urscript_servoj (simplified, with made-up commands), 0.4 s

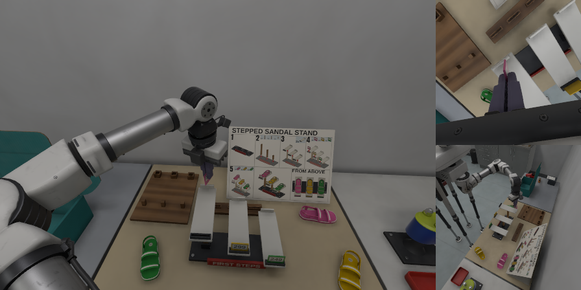R joints -63 104 77 109 75 91 -21, 711 37 271, 11 -6 -99, -47 -88 0, 2. Torso joints 661. Base. Camera 259 1 672, 83 1 -56, 2 -100 0
servoj([-1.1048, 1.8146, 1.3437, 1.9056, 1.3043, 1.5840, -0.3596])
rq_move(251)
set_torso([0.661])
set_base([0.000, 0.000, 0.0000])

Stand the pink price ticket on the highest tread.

servoj([-1.1980, 1.7595, 1.2807, 2.0283, 1.2790, 1.6048, -0.0861])
rq_move(255)
set_base([0.000, 0.000, -0.0001])
